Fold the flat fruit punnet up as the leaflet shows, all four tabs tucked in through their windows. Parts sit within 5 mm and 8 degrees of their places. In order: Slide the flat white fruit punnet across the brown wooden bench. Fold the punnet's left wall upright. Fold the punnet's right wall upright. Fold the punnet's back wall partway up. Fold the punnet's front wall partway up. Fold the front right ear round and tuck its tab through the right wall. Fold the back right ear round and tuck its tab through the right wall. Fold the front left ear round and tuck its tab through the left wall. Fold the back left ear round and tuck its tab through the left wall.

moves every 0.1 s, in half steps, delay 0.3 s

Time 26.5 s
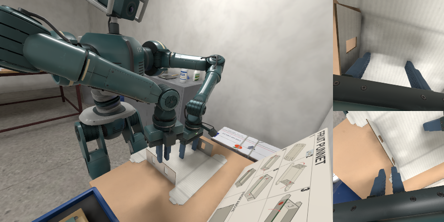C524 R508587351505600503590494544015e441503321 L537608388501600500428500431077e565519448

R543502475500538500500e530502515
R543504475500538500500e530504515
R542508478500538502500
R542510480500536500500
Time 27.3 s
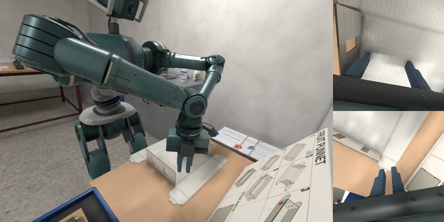C524 R525586340505600500599495487015e454506327 L537608388501600500428500431077e565519448

R539530491500538500500
R535534492500538500500
R531536493498538500500
R526542496498538500500
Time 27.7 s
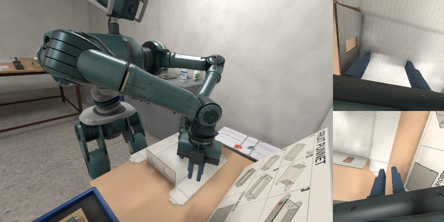C524 R532590337504600499593496464015e460510330 L537608388501600500428500431077e565519448

R520544497500536500500
R512542497500528500500
R506538499500518500500
R504538499500508500500
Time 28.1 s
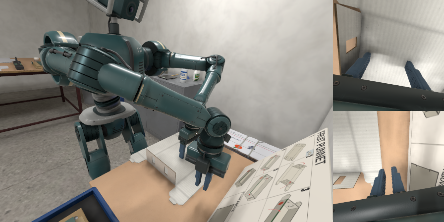C524 R539599336503600498578496437015e467518337 L537608388501600500428500431077e565519448

R502538500
R502534500
R501526498
R501514498
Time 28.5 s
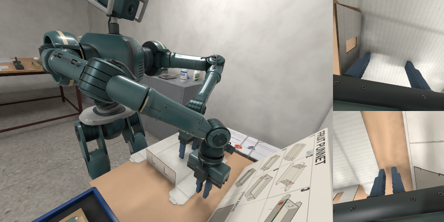C524 R540606336503600498570497428015e469523338 L537608388501600500428500431077e565519448

hold
hold
R496508507
R491508514
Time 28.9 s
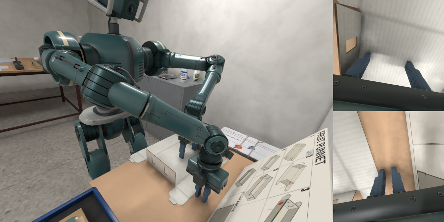C524 R540609336503600498570496428015e469525339 L537608388501600500428500431077e565519448

R491506514
R494504510
R498500507
R498496507
R496490507
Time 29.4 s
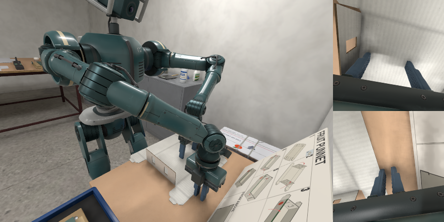C524 R539609338503600497570496428013e469524338 L537608388501600500428500431077e565519448

R496484507
R494480510503498503500
R493478512505498505500
R491478513506500507500e500480500 Le502512500
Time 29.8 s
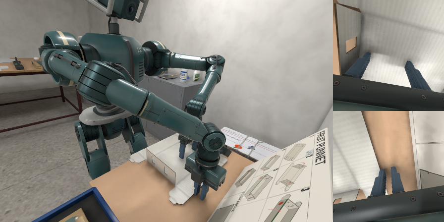C524 R539607338504600497570495428013e468522337 L537608388500600500428500431077e565519448

R489478515506500507500
R488480517508498506500
R484482520510498508500
R479486525513500513500
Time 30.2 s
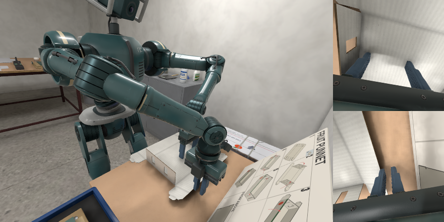C524 R538603339502600498570497428013e468519337 L537608388500600500427500431077e565519449

R474492531519500518500
R471504536521498520500
R470516536519498520500 L502522501
R476516528514498515500
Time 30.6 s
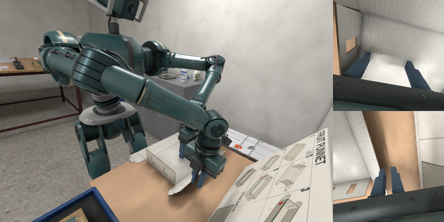C524 R535598341497600503570504428013e467516336 L537608388500600500427500431077e565519449

R485504516508500508500
hold
R500502500
R510496489500500498500
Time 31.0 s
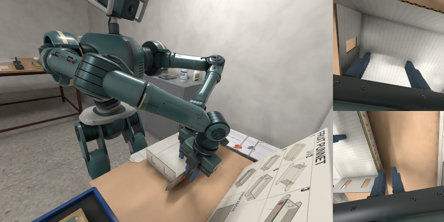C524 R530599347485598515569521430014e467519336 L537608388501600500427500431077e565519448

R520488481495500495500
R526472473492500492500
R528464473492500492500
R520474481495500495500
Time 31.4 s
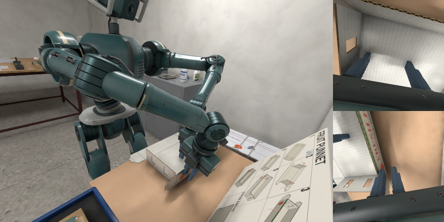C524 R530599347485598515568522430014e467519336 L537608388501600500427500431077e565519448

hold
hold
R501502498
R498500499
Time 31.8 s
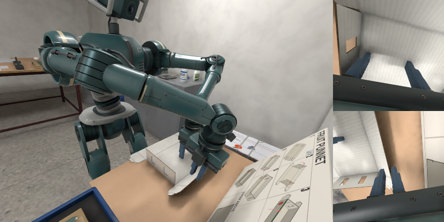C524 R534593343490599510569514429015e468516337 L537608388501600500427500431077e565519448

R476492502500500498500
R449482510498500499500
R427476520498500499500
R418476534498500499500e435442460
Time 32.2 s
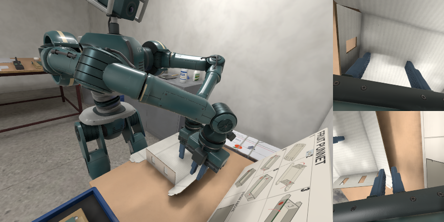C524 R532592343491599510570514429015e466514335 L537608388500600500427500431077e565519448

R414480545e437442470
R416484555500500498500
R422490562500500498500
R426496567
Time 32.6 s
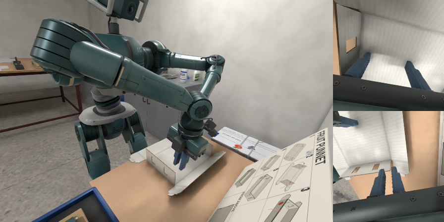C524 R516587350492599508570511429015e453503327 L537608388501600500427500431077e565519448

R431502574498502500500
R436506577498502499500
R441512582498500499500
R446520585e526482523
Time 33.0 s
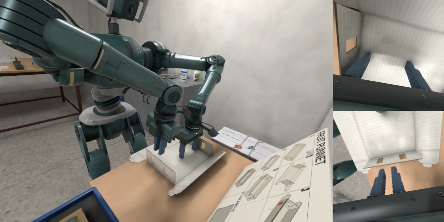C524 R500585363494600506569509429015e446496325 L537608388501600500427500431077e565519449

R454528585500500498500
R460538584498500499500
R469554577
R479566569500500498500
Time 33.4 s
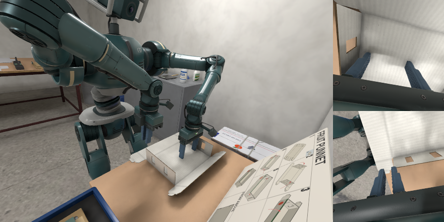C524 R488589381496600505570506428015e450492329 L537608388501600500427500431077e565519449

R489572548
R496570526500502498500
R503558505
R507542496
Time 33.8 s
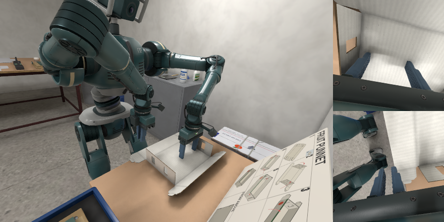C524 R482601395497600503570504429015e464499338 L537608388501600500427500431077e565519448

R515524486498500499500e507510504
R518508481497500497500e500496502
R517496484495500495500
R513486487492500494500
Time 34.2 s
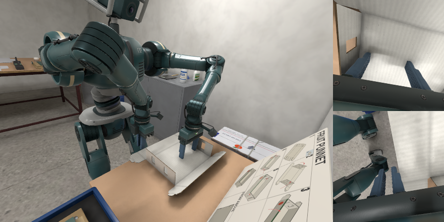C524 R483610395498600503569503428015e468505340 L537608388501600500427500431077e565519449

R512476489492500492500
R514470488492500492500
R517464486492500492500
R524462480492500492500
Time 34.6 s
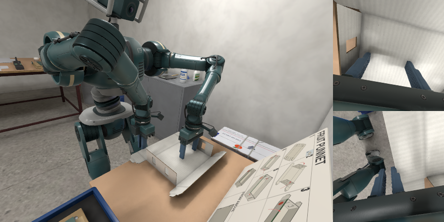C524 R484608394501600499569498428013e468502340 L537608388501600500428500430077e565519449

R530466472489500488500
R537476466487500487500
R539488464487500487500
R539498464487502489500e502486508
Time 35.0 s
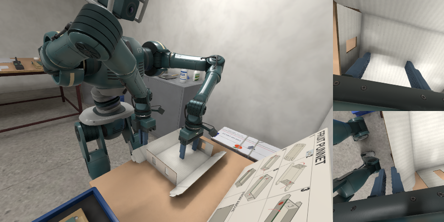C524 R487601391507600493569490428013e466496341 L537608388501600500428500430077e565519449

R526500473492502492500
R518500481495500495500
R510500489
R505500495
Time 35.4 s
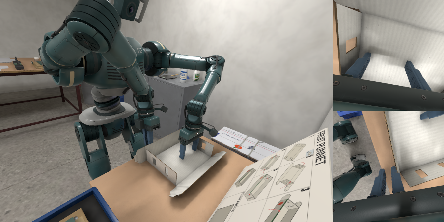C524 R493599385514598485568479429014e466493342 L537608388501600500428500430077e565519448

R493494506502500501500
R483486516505500505500
R477472524508500508500
R475466526508500508500
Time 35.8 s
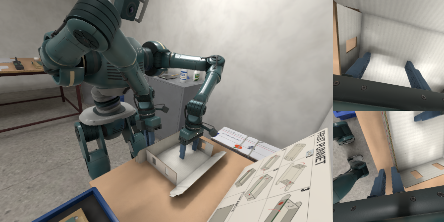C524 R494599384515598485568479430014e465493342 L537608388501600500428500430077e565519448

R485476516505500505500
hold
R500500500
hold
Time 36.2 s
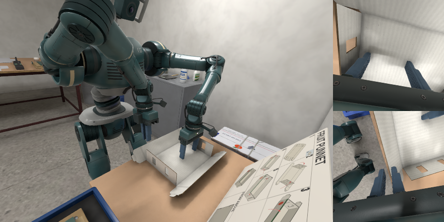C524 R489593389511599490569485429015e463490341 L537608388501600500428500430077e565519448

R500500498502500501526
R490500492508496498500 L500514502
R476500487513492495500 L502504500
R462498480517490494500e441496452 L501492498
R456498478517490494500e432498448 L499482494498502500532
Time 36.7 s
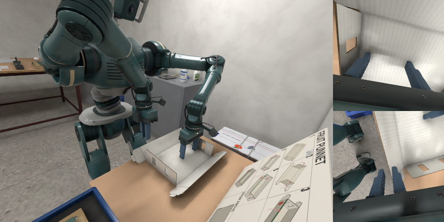C524 R489593389510599491569487429022e462489340 L537608388501600500428500430077e565519448

R451502477517490494500e423508444 L478484478
R451510477517490494500e416528440 L456494463500500500500e482496451
R453516476519490493500e405546438 L443502452
R456522478517490494500e400558442 L442502448
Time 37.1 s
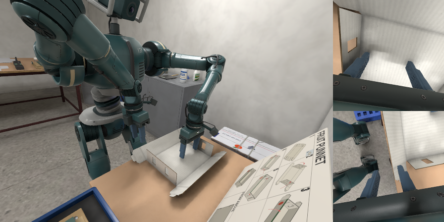C524 R481592385515599504573491432041e451489331 L537606387500600500428500431086e565518449

R460532481517490494500e402562451 L443502450
R465538482517490494500e408566467 L448502455
R476540485517492494500e418562474 L466502471
R484536492515492494500e437552484 L485502489
